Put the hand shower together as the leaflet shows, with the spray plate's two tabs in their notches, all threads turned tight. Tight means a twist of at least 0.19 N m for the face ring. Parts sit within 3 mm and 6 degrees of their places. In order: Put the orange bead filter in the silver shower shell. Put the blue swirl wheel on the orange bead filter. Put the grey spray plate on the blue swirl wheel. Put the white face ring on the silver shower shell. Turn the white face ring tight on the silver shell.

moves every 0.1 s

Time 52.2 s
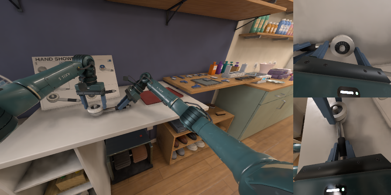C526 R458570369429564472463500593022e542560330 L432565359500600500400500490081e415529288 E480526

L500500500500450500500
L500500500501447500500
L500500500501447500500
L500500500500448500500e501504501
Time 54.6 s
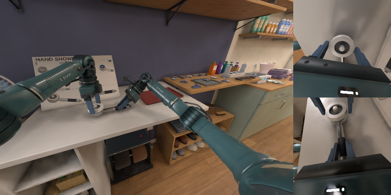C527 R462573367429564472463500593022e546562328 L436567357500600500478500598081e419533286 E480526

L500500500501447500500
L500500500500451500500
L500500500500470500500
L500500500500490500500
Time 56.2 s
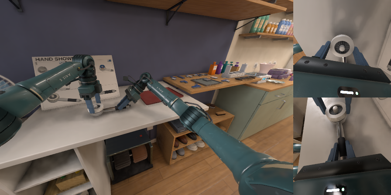C526 R458570369429564472463500593022e542560330 L432565359500600500495500600071e415531288 E480526

L500500500499553500500
L501500500499552500500
L501500500499553500500
L501500500499553500500
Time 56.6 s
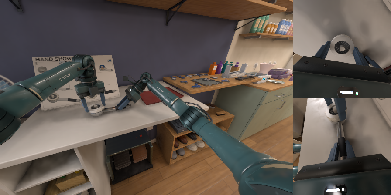C526 R458570369429564472464500593022e542560330 L432565359500600500576500565071e415531288 E480526

L501500500499553500500
L501501499499553500500
L501501499500553500500
L501500500500553500500
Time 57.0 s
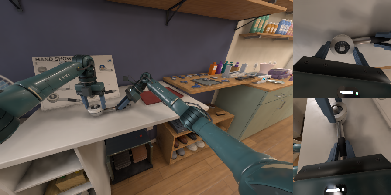C526 R458570369429564472463499593022e542560330 L432565359500600500599500490071e415530288 E480526

L501500500499553500500
L501500500500553500500
L501500500500553500500
L500500500500553500500
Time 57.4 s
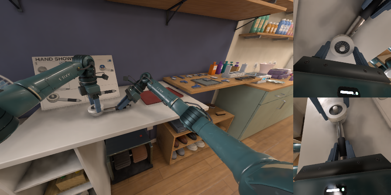C526 R458570369429564472463499593022e542560330 L432565359500600500570500428071e415530288 E480526

L501500500500553500500
L501500500500553499500
L501500500499553499500
L501500500499554500500
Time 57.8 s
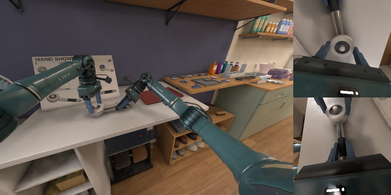C526 R458570369429564472463500593022e542560330 L432565359500600500486500401071e415530288 E480526

L501500500500554500500
L500500499499554499500
L500500499499552499500
L500500500499553500500
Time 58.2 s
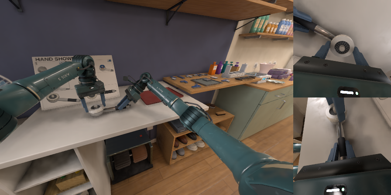C526 R458570369429564472463500593022e542560330 L432565358500600500419500442071e414530288 E480526

L500500500499554500500
R500500500 L500500500499550500500
L500500500500530500500
hold
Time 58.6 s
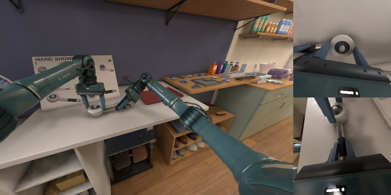C526 R458570369429564472463500593022e542560330 L432565359500600500400500502071e415529288 E480526

hold
hold
L500500500500500500510
L500500500500500500509
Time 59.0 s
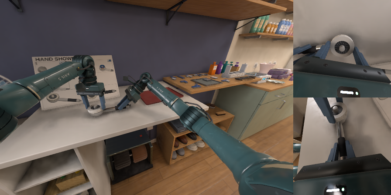C526 R458570369429564472463500593022e542560330 L432565359500600500400500506071e415529288 E480526

hold
hold
L500500500500488501500
L500500499500467501500
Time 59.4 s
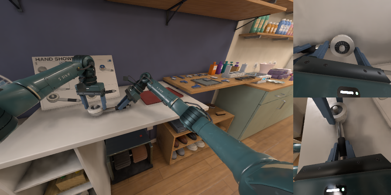C526 R458570369429564472463500593022e542560330 L432565359500600500400500499080e415529288 E480526

L500500499500452500500
L500500500501447500500
L500500500501447500500e499504501
L500500500500448500500
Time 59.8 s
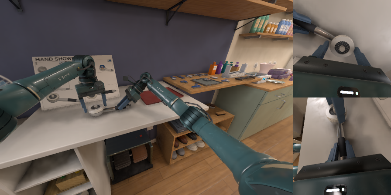C526 R458570369429564472463500593022e542560330 L432565358500600500422500437080e414530288 E480526

L500501500500447500500
L500500500500447501500
L500500500500447500500
L500500500501448500500
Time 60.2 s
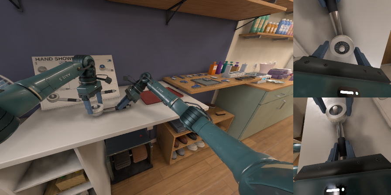C526 R458570369429564472463500593022e542560330 L432565358500600500501500400080e415530288 E480526

L500500500501447501500
L500500500500447500500
L500500500500448500500
L500500500500447500500
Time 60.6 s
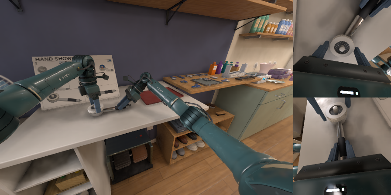C526 R458570369429564472463500593022e542560330 L432565358500600500573500432080e415530288 E480526

L500500500500446501500
L500500500501448501500
L500500500501447500500
L500500500500447500500
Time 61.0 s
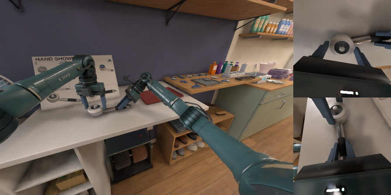C526 R458570369429564472463500593022e542560330 L432565358500600500600500507080e415530288 E480526

L500500500500448500500
L501500500500448500500
L500500500500447500500
L500500500500447501500e501504500
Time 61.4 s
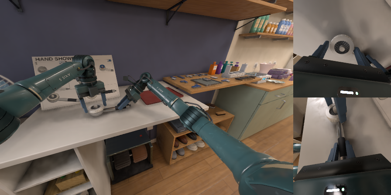C526 R458570369429564472463500593022e542560330 L432565358500600500572500570080e415530288 E480526

L500500500500447501500
L500500500501447500500
L500500500501447500500
L500500500500447500500
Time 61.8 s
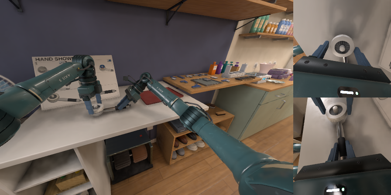C526 R458570369429564472463500593022e542560330 L432565358500600500489500599080e415532288 E480526

L500500501500447500500
L500500500500448501500
L500500500500459500500
L500500500500481500500
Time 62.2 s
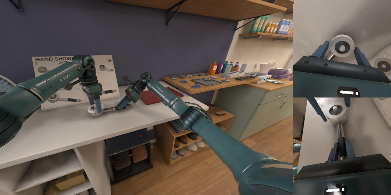C526 R458570369429564472463500593022e542560330 L432565359500600500425500566080e415532289 E480526

L500500500500495500500
hold
L500500500500501500483
hold
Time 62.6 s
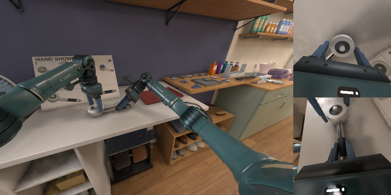C526 R458570369429564472463500593022e542560330 L432565359500600500422500563080e415532289 E480526

L500500500500500500500
hold
hold
hold
L500500500500512500490
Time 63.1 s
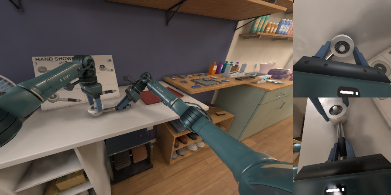C526 R458570369429564472463500593022e542560330 L432565359500600500422500563071e415532289 E480526

L500500500500533500500
L500500500500548500500
L500500500499553500500
L500500500499553500500
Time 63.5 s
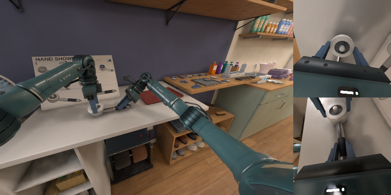C526 R458570369429564472463500593022e542560330 L432565359500600500475500597071e415531288 E480526

L500500500499553500500
L500500500499553500500
L500500499499552500500
L500500499499553500500
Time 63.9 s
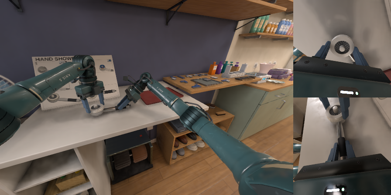C526 R458570369429564472463500593022e542560330 L432565359500600500553500585071e415531288 E480526

L500500499499553500500
L500500500499553500500
L500500500499552500500
L501500499499553501500
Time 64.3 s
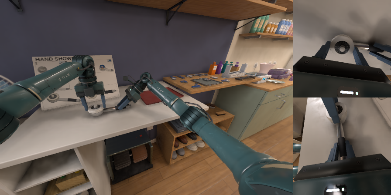C526 R458570369429564472463500593022e542560330 L432565359501600500598499520071e415531288 E480526

L501500499500553501500
L500500500500553500500
L500500500500553500500
L500500500500553500500
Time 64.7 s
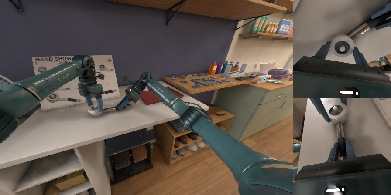C526 R458570369429565472463499593022e542560330 L432565358500600500582500443071e414530288 E480526

L500500500500553500500
L500500500500554500500
L500500500500553500500
L500500500499553500500
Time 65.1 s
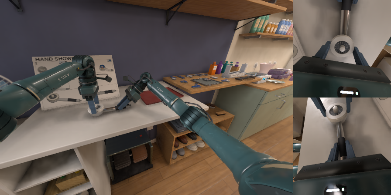C526 R458570369429565472463499593022e542560330 L432565358500600500516500401071e414530288 E480526

L500500500499553500500
L500500500499553500500
L500500500499553500500
L500500500499554500500
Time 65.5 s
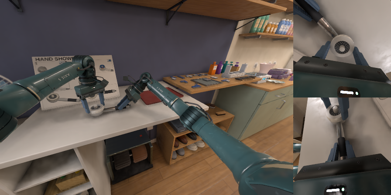C526 R458570369429564472463500593022e542560330 L432565359500600500439500420071e414530288 E480526

L500500500499553500500
L500500500499552500500
L500500499499553500500
L500500499500541500500
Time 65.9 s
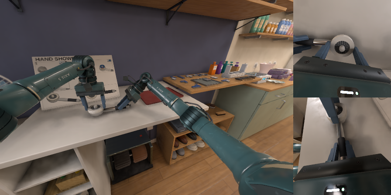C526 R458570369429565472464500593022e542560330 L432565359500600500401500488071e415529288 E480526

L501500499500521500500
hold
hold
hold
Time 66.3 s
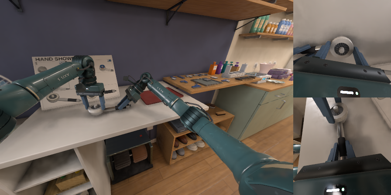C526 R458570370428564473465500594023e543560330 L432565358500600500400500505071e414530288 E480526

R499500499500498500521 L501500500500502500515
hold
hold
hold
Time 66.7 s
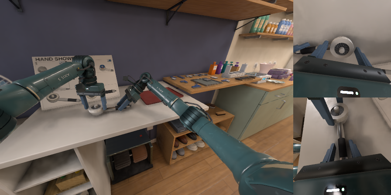C526 R458570369429564472463500593044e542560330 L432565358500600500400500507086e414529288 E480526

hold
hold
R502497500 L500497500
R504492501 L500491500
R507484503 L501482496
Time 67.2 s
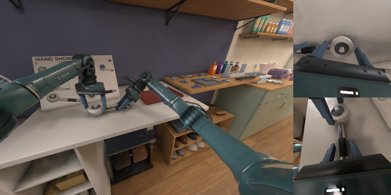C526 R459569369429565472463500593044e543559330 L432564358500600500400500507086e415529288 E480526

R511474505 L501472490
R514470506 L500469486
R513473505 L500473484
R510480504 L501481486e490485492
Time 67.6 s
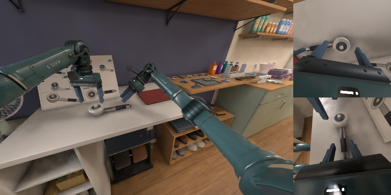C526 R463558371429564472463500593044e544552332 L432553354500600500400500507086e412523285 E480526

R507486503 L500487490e493486493
R504492502 L500493494e496492496
hold
L500500500
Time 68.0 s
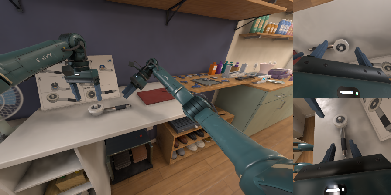C526 R466553372429564472463500593044e544550332 L433548350500600500400500507086e409519283 E480526

hold
hold
hold
hold
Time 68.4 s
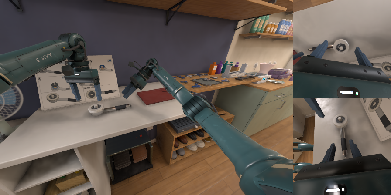C526 R466553372429564472463500593044e544550332 L433548350500600500400500507086e410519283 E480526

hold
hold
hold
hold
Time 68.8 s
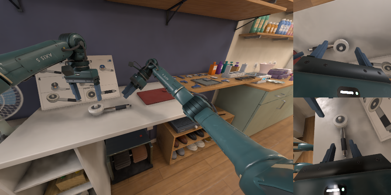C526 R466553372429564472463500593044e544550332 L433548350500600500400500507086e410519283 E480526

done
